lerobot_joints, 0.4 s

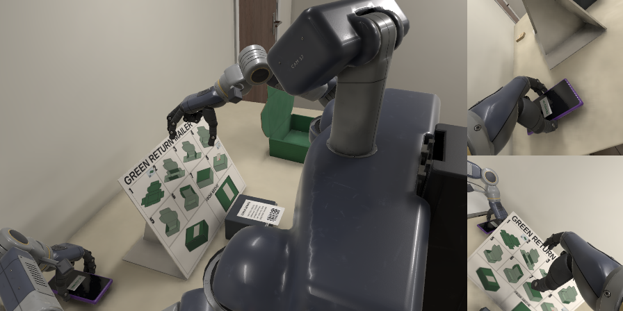R joints 73 96 -55 120 88 -75 32, 438 -200 301, 19 7 -98, 92 34 21, 81, tips 15 -1 124, 24 94 125, 6 95 125, -10 40 66, -21 39 59. L joints 27 67 -69 55 92 -75 -63, 589 109 27, 0 0 -100, -14 99 0, 67, tips 15 -7 125, 23 -89 126, 7 -89 125, -10 -40 63, -21 -39 57. Torso joints 565. Base. Camera -31 488 742, 39 -76 -51, -89 -45 -2
{"right_j1.pos": 72.7, "right_j2.pos": 96.1, "right_j3.pos": -54.8, "right_j4.pos": 119.9, "right_j5.pos": 88.2, "right_j6.pos": -74.7, "right_j7.pos": 32.2, "right_grip.pos": 84, "right_thumb_x.pos": 14.6, "right_thumb_y.pos": -1.0, "right_thumb_z.pos": 124.1, "right_index_x.pos": 23.5, "right_index_y.pos": 94.4, "right_index_z.pos": 125.3, "right_middle_x.pos": 6.3, "right_middle_y.pos": 94.6, "right_middle_z.pos": 125.1, "right_ring_x.pos": -9.7, "right_ring_y.pos": 40.1, "right_ring_z.pos": 66.0, "right_little_x.pos": -21.5, "right_little_y.pos": 39.4, "right_little_z.pos": 59.2, "left_j1.pos": 27.5, "left_j2.pos": 67.0, "left_j3.pos": -68.5, "left_j4.pos": 54.8, "left_j5.pos": 91.6, "left_j6.pos": -74.6, "left_j7.pos": -63.4, "left_grip.pos": 69, "left_thumb_x.pos": 15.2, "left_thumb_y.pos": -7.2, "left_thumb_z.pos": 124.6, "left_index_x.pos": 23.4, "left_index_y.pos": -88.9, "left_index_z.pos": 125.7, "left_middle_x.pos": 6.6, "left_middle_y.pos": -88.8, "left_middle_z.pos": 125.3, "left_ring_x.pos": -9.6, "left_ring_y.pos": -40.1, "left_ring_z.pos": 63.3, "left_little_x.pos": -21.2, "left_little_y.pos": -39.1, "left_little_z.pos": 57.4, "t1.pos": 564.9, "forward.pos": 0.0, "left.pos": 0.0, "turn_left.pos": 0.0}

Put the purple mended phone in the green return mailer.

{"right_j1.pos": 72.8, "right_j2.pos": 96.1, "right_j3.pos": -54.8, "right_j4.pos": 120.0, "right_j5.pos": 88.3, "right_j6.pos": -74.7, "right_j7.pos": 32.2, "right_grip.pos": 84, "right_thumb_x.pos": 14.7, "right_thumb_y.pos": -0.9, "right_thumb_z.pos": 124.2, "right_index_x.pos": 23.5, "right_index_y.pos": 94.6, "right_index_z.pos": 125.3, "right_middle_x.pos": 6.2, "right_middle_y.pos": 94.8, "right_middle_z.pos": 125.0, "right_ring_x.pos": -9.8, "right_ring_y.pos": 40.6, "right_ring_z.pos": 66.5, "right_little_x.pos": -21.0, "right_little_y.pos": 39.5, "right_little_z.pos": 58.3, "left_j1.pos": 33.1, "left_j2.pos": 71.7, "left_j3.pos": -69.2, "left_j4.pos": 70.0, "left_j5.pos": 88.9, "left_j6.pos": -73.5, "left_j7.pos": -41.0, "left_grip.pos": 53, "left_thumb_x.pos": 16.3, "left_thumb_y.pos": -36.8, "left_thumb_z.pos": 120.6, "left_index_x.pos": 22.4, "left_index_y.pos": -72.9, "left_index_z.pos": 124.7, "left_middle_x.pos": 5.5, "left_middle_y.pos": -71.9, "left_middle_z.pos": 122.2, "left_ring_x.pos": -9.6, "left_ring_y.pos": -40.1, "left_ring_z.pos": 58.5, "left_little_x.pos": -20.3, "left_little_y.pos": -40.1, "left_little_z.pos": 54.4, "t1.pos": 565.0, "forward.pos": 0.0, "left.pos": -0.1, "turn_left.pos": 0.0}
